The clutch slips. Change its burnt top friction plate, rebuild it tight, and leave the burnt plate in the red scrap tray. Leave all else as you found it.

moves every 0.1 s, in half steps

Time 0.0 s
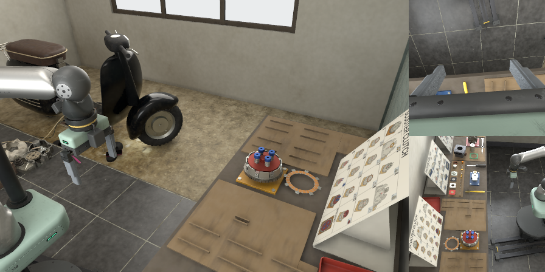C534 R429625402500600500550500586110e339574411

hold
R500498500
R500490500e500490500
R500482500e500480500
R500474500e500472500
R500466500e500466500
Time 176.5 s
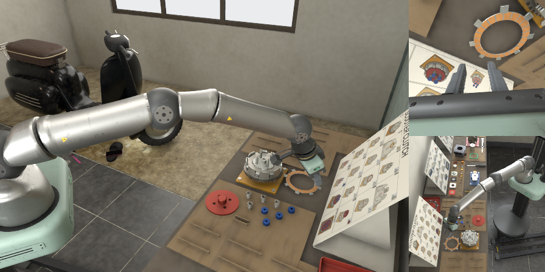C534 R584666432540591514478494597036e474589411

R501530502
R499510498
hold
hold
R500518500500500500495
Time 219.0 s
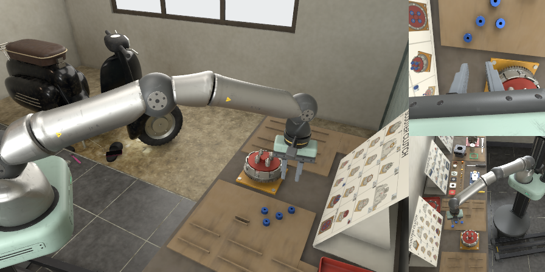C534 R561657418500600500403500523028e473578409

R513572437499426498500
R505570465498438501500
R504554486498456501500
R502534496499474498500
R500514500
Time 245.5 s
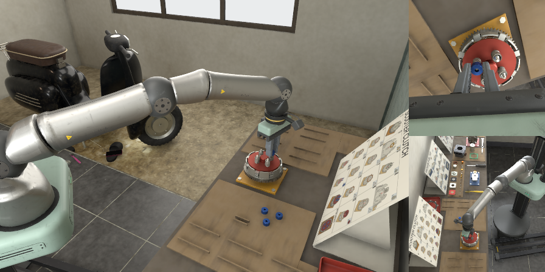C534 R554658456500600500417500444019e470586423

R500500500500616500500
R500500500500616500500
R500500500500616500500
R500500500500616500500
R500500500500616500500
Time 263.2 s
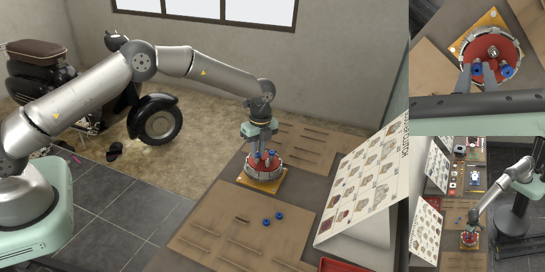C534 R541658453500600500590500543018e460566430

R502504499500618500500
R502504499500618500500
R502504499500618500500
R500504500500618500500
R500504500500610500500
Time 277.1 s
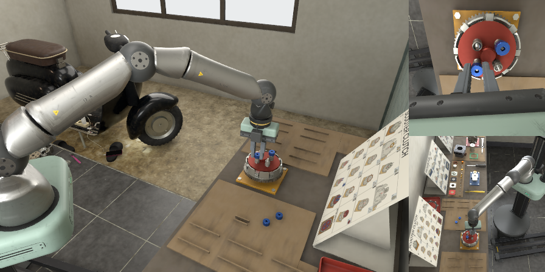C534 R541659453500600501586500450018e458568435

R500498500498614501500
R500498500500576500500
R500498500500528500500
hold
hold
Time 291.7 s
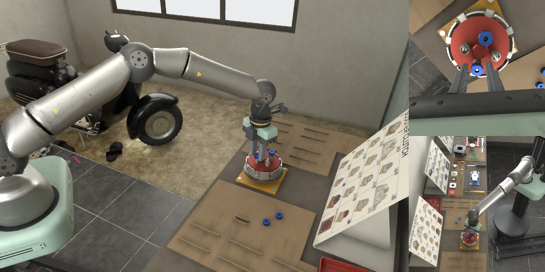C534 R541659453500600501555501417028e457569438

hold
hold
R500480500
R500460496500494500500
R505458476500462500500
R510468457500426500500
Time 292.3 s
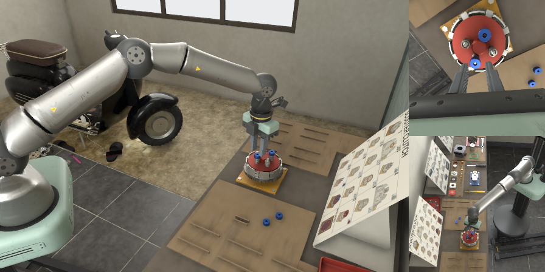C534 R541652451500600501566500425028e457566436

R514480439500406500500
R515488429500396500500
R516498424500394500500
R519504425500392500500
R517510426500392500500
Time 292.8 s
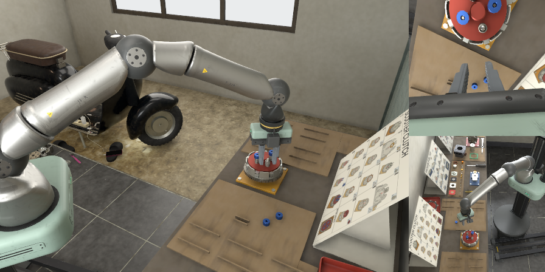C534 R546650432500600500599500513028e462560422

R516514427500394500500
R517522428500394500500
R516530431500392500500
R514540437500392500500
R511550447500394500500
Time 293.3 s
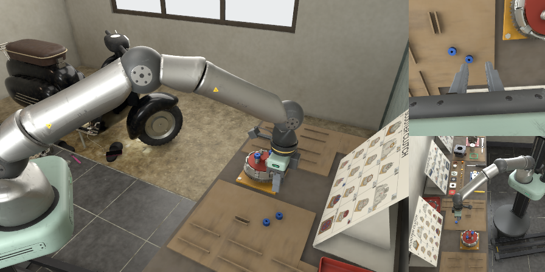C534 R550657412500600500539500592028e468563406

R509560463500398500500
R505562476500406500500
R502548487500428500500
R501532497502454499500
R500514500499478498500
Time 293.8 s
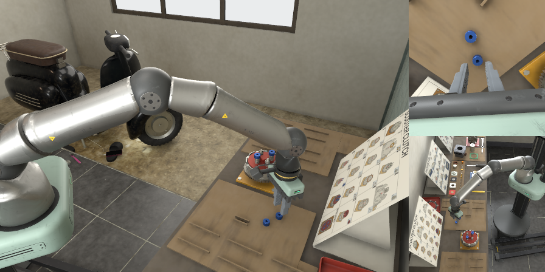C534 R552671406500600501465499594028e472571397

R500504500499494498500
hold
hold
R500520500
R500540500
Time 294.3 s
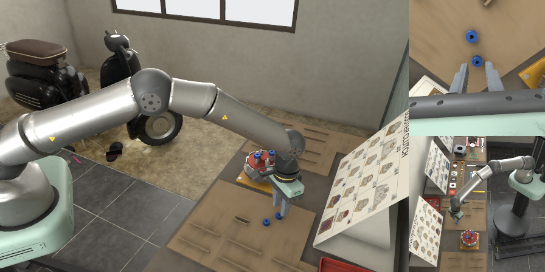C534 R552673406501600500462500593028e472572398

R500538500
R501524502
R501512502500500500500
R500506500500500500485
hold
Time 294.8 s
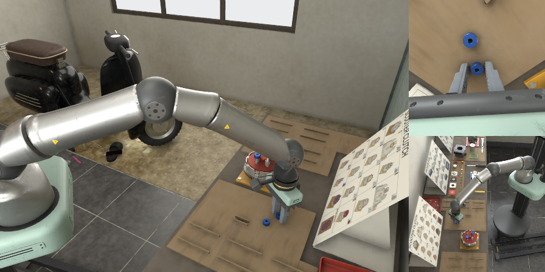C534 R552680406500600500462500593018e474576398

hold
hold
R500500500500500500493
R500500500500500500504
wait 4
R500478500
R501454502500494500500
R499438507500462500500
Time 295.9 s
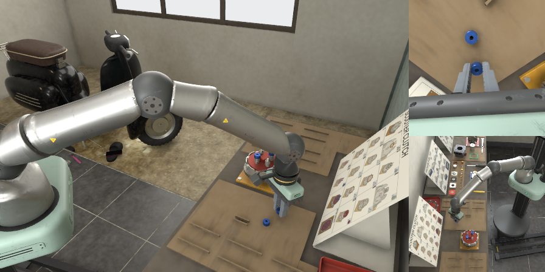C534 R552673407501600500456500590018e473572398

R497436515501428502500
R496436530501410502500
R496438546500400500500
R493446560500398500500
R492456567500398500500
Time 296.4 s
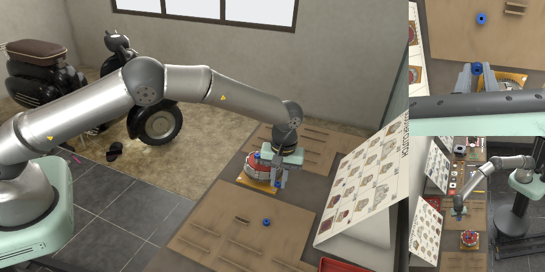C534 R550656418500600501402500521018e469564397

R492468574500398500500
R492474578500398500500
R493480580500398500500
R493486580500398500500
R491494581502396499500
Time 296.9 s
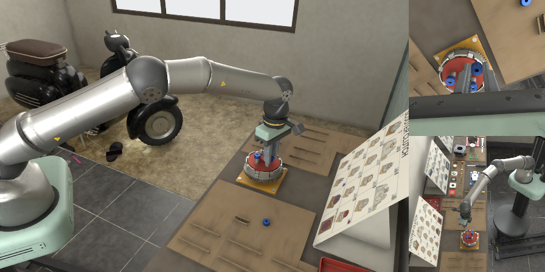C534 R548650438499600500423499437018e469566403

R491498581502398499500
R492504578500400500500
R492512574500404500500
R493520557502420499500
R496524537502440499500
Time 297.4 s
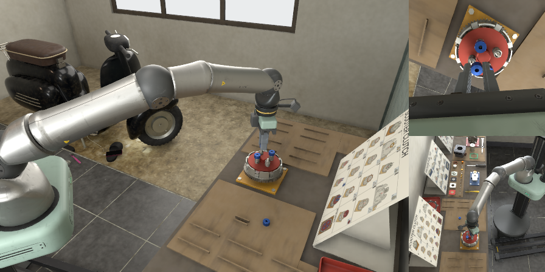C534 R546653459500600500509500400018e471575412

R498514520500466500500
R499504507
R500500500
hold
hold
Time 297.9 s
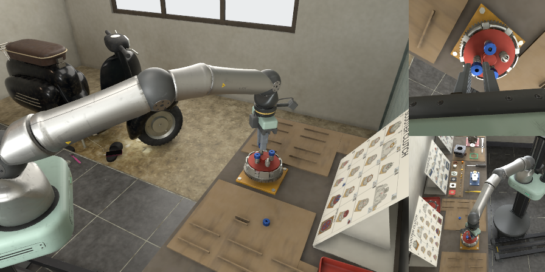C534 R546655461500600500518500402018e471577414

R499504498
R499508498
R500510500
R500512500
R500510500
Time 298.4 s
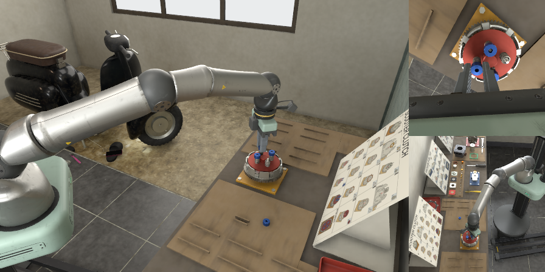C534 R546657461500600500518500402018e471578414

R500510500
R500508500
R500506500500508500500
R500506500500548500500
R500506500500594500500
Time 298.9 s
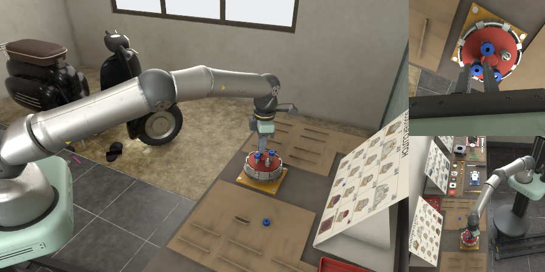C534 R546658461500600500492500400018e471578414

R500506500500614500500
R500506500500616500500
R500506500498616501500
R500506500498618501500
R500506500500618500500
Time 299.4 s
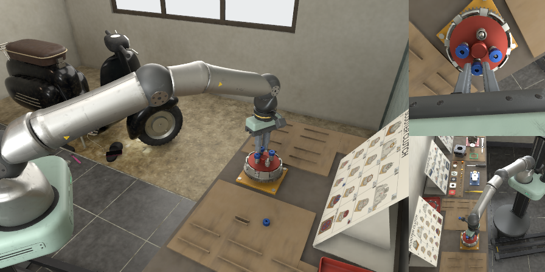C534 R546658461500600500407500464018e469576418

R500506500500618500500
R500506500498618501500
R500506500498618501500
R500506500500618500500
R500506500500618500500
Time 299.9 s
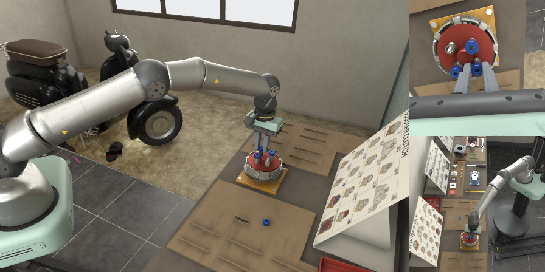C534 R546658461500600500427500568018e468575422

R500506500498618501500
R500506500500618500500
R500506500500618500500
R500506500501618502500
R500504500500618500500
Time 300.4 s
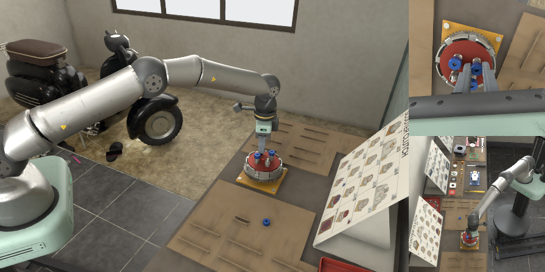C534 R546658461500600500531500595018e466575427

R500504500500618500500
R500504500500616500500
R500504500498618501500
R500504500500618500500
R500504500500618500500
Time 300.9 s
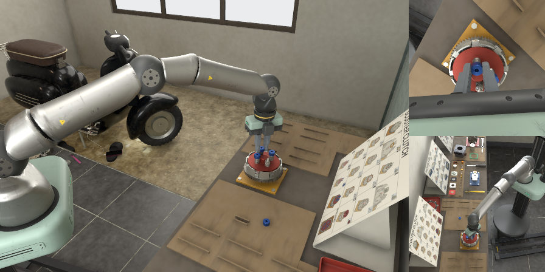C534 R546658461500600500599500514018e464575431

R500504500500618500500
R500504500500616500500
R500504500498616501500
R500504500498610501500
R500500500500568500500
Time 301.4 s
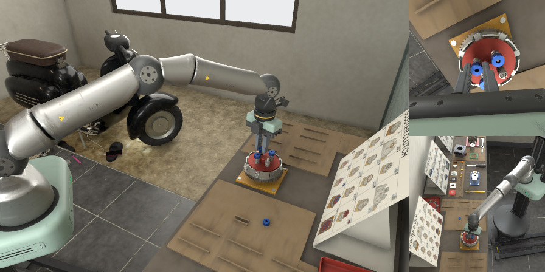C534 R546658461500600500562500421018e462577435

R500494500500524500500
hold
hold
R500500500
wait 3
R500500500500500500510
hold
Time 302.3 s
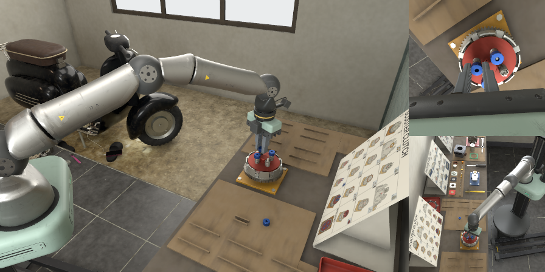C534 R546658461500600500558500418026e462577435

hold
hold
R500500500500496500500
R500502500500460500500
R500502500500412500500
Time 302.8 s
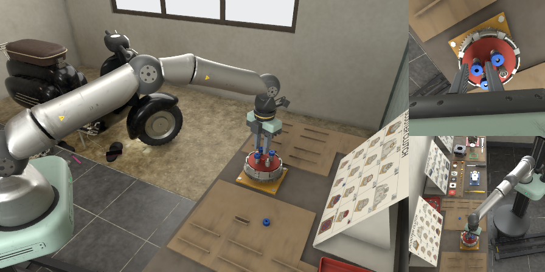C534 R546658461500600500562500422028e462576435

R500502500500390500500
R500502500500386500500
R500500500501384502500
R502500499501384502500
R502502499500384500500
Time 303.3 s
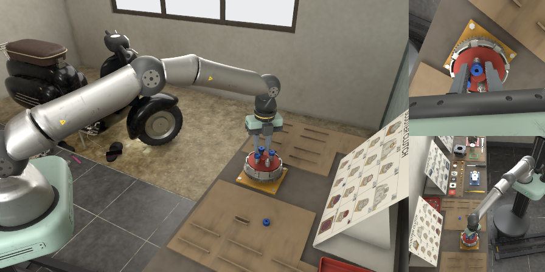C534 R546658461499600500599501517028e464576431

R500500500502384499500
R500498500502384499500
R499500498500384500500
R498502501500384500500
R498500501500384500500
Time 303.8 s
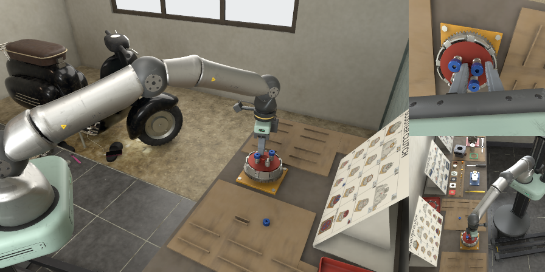C534 R546659461500600500516500599028e466575427

R500498500500384500500
R500500500500384500500
R502500499500384500500
R500500500500384500500
R500500500500384500500
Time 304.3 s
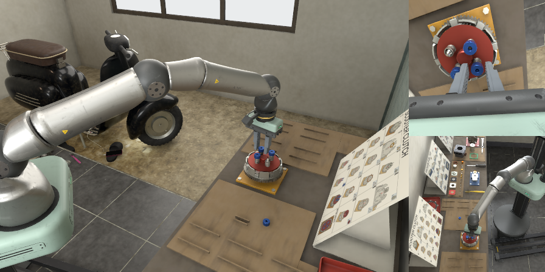C534 R546658461500600500425500566028e468575422

R500500500500384500500
R500500500500384500500
R500502500500384500500
R500502500500384500500
R500500500500384500500
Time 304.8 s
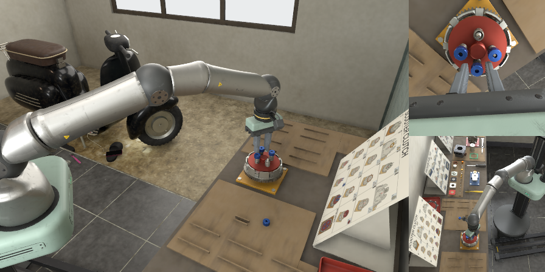C534 R546659461500600500413500451028e469576418

R500498500500384500500
R500500500500384500500
R500500500502384499500
R500500500503388501500
R500500500500424500500
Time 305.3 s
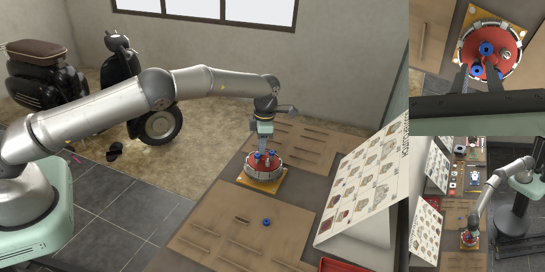C534 R546658461500600500505500400028e471578414

R500502500500472500486
R500500500500496500500
hold
hold
R500500500500504500500
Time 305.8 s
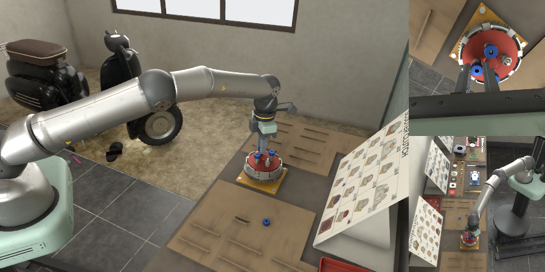C534 R546658461500600500518500402019e471578414

R500500500500540500492
R500500500500588500500
R500500500498610501500
R500500500498616501500
R500500500500616500500
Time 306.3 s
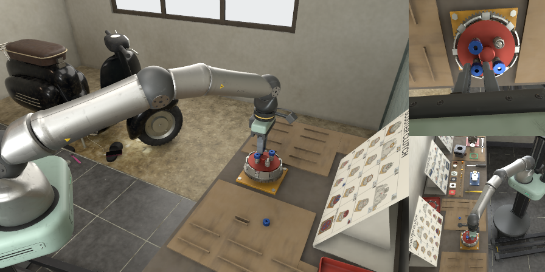C534 R546658461500600500443500418019e470577417

R500500500498616501500
R500500500498616501500
R500500500498616501500
R500500500498616501500
R500500500498616501500
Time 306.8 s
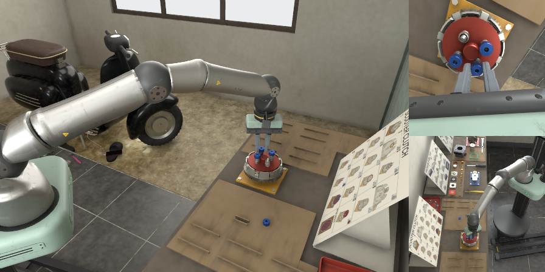C534 R546659461500600500401500515019e468575421

R500500500498616501500
R500500500498616501500
R500500500500616500500
R500500500500616500500
R500500500500616500500
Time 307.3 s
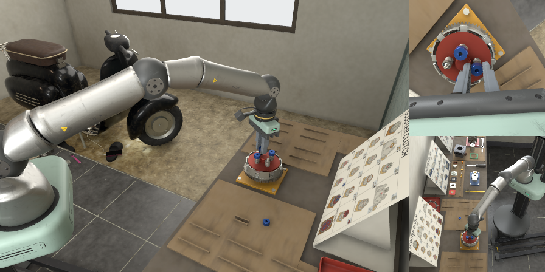C534 R546659461500600500471500596019e466575425

R500500500500616500500
R500500500498616501500
R500500500500616500500
R500500500500616500500
R500500500500616500500
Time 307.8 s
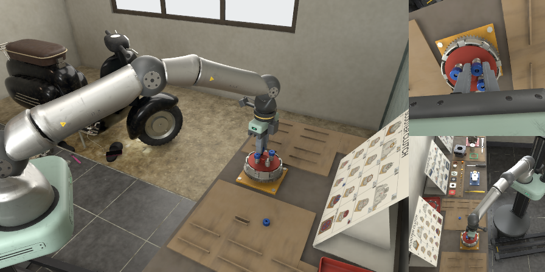C534 R546659461500600500574500567019e464575430

R500500500498616501500
R500500500498616501500
R500500500500616500500
R500500500500616500500
R500500500498616501500
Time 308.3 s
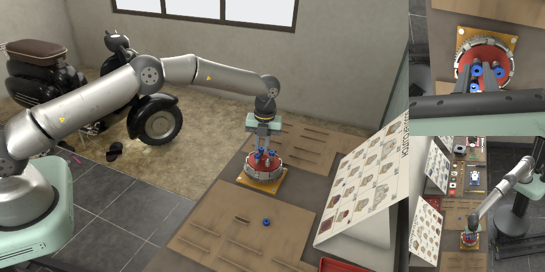C534 R546659461500600501593500463019e463576434

R500500500498614501500
R500500500500576500500
R500500500500528500500
hold
hold
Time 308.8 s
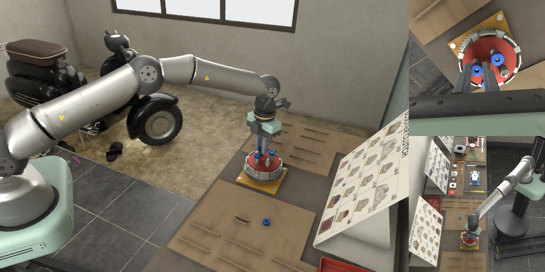C534 R546659461500600500558500419019e462577436

R500500500500500500510
R500500500500500500509
hold
hold
R500500500500482500500
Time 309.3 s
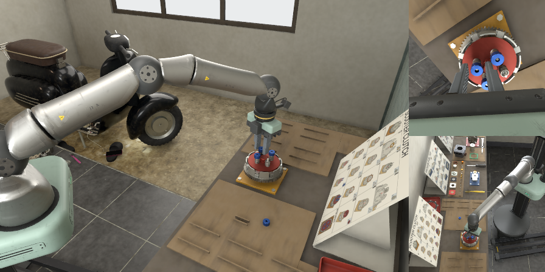C534 R546659461500600500560500420028e462577436

R500500500500436500500
R500500500500398500500
R500500500500386500500
R502500499500384500500
R500500500500384500500
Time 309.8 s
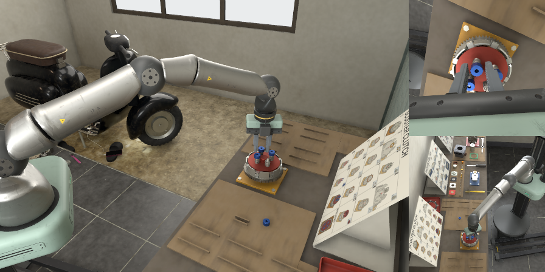C534 R546659461500600500600500505028e463576433

R500500500500384500500
R500500500500384500500
R500500500501384502500
R499500498501384502500
R500500500500384500500
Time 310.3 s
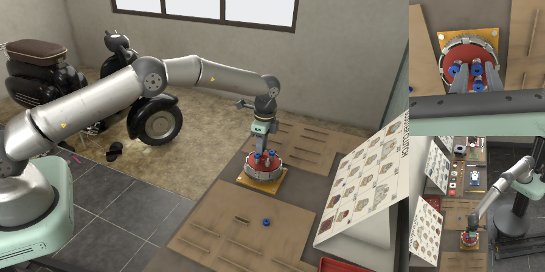C534 R546659461500600500538500592028e465575428

R500500500502384499500
R500500500501384502500
R499500498500384500500
R500500500500384500500
R500498500500384500500
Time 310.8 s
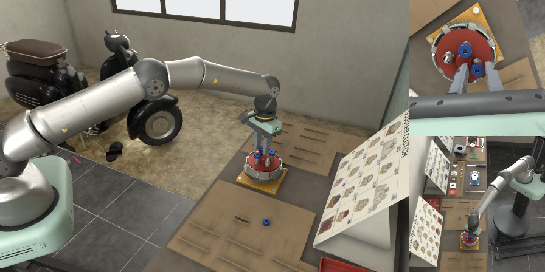C534 R546658461500600500433500574028e467575424

R500500500500384500500
R500502500500384500500
R500502500500384500500
R500500500500384500500
R500500500500384500500
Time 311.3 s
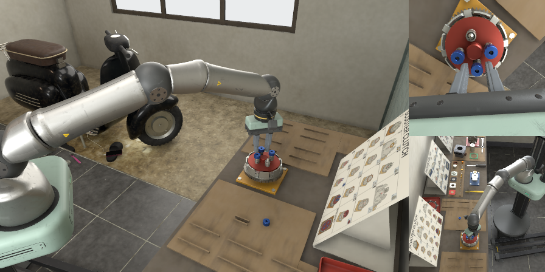C534 R546659461500600500404500471028e469576420

R500500500501384502500
R500500500501386502500
R500500500502384499500
R500500500502384499500
R500500500500384500500
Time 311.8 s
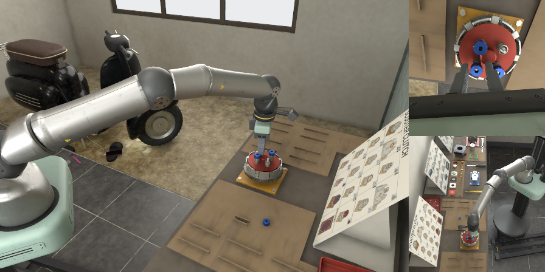C534 R546659460499600500484500401028e470577416

R500500500500404500500
R500500500502448499500
R500500500502486499486
R501500502500500500500
hold
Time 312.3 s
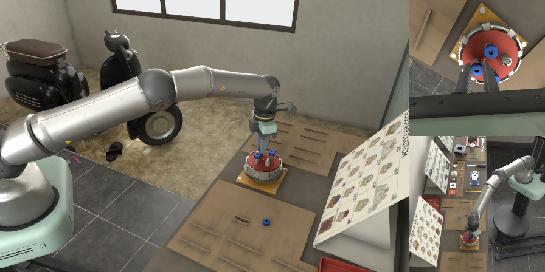C534 R546659461500600500518500402018e471578415

hold
R500500500500518500500
R500500500500564500494
R500500500500602500500
R500500500498616501500
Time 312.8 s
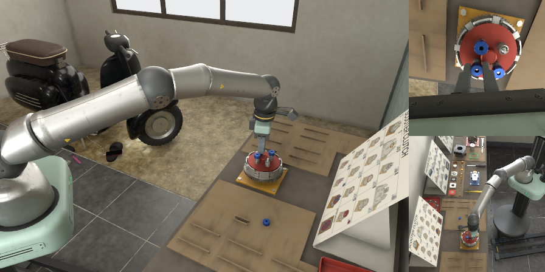C534 R546659461500600500463500407018e470577416

R500500500498616501500
R500500500498616501500
R500500500498616501500
R500500500498616501500
R500500500500616500500e498498508
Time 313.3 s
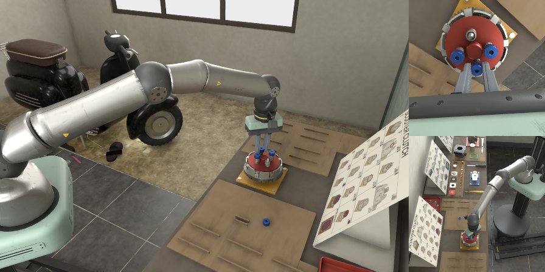C534 R546659461500600500400500493018e469576420

R500500500500616500500
R500500500498616501500
R500500500498616501500
R500500500500616500500
R500500500500616500500
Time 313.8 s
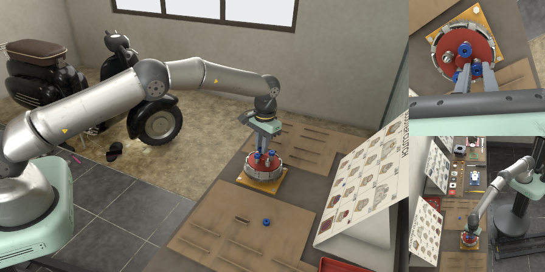C534 R546659461500600500450500587018e467575424

R500500500500616500500
R500500500500618500500
R500500500500618500500
R500500500500616500500
R500500500498616501500
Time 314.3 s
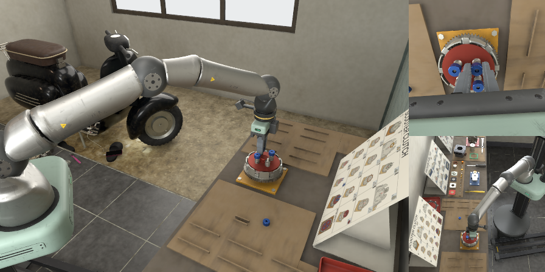C534 R546659461500600500557500582018e465575428

R500500500498616501500
R500500500500616500500
R500500500500616500500
R500500500500614500500
R500500500498616501500
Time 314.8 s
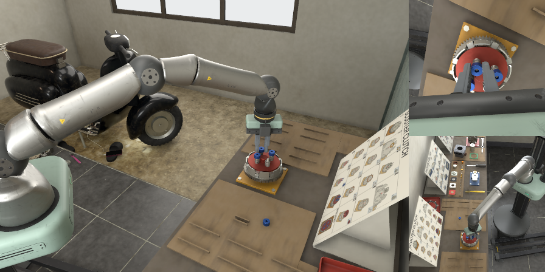C534 R546659461500600500599500484018e463576432

R500500500498616501500
R500500500500616500500
R500500500500598500500
R500500500500552500500
hold
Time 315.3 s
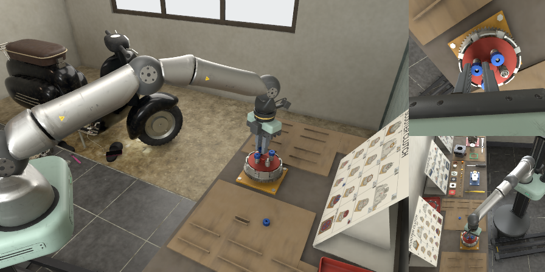C534 R546659461500600500558500418018e462577435

hold
R500500500500500500510
hold
hold
hold
R500500500500496500500
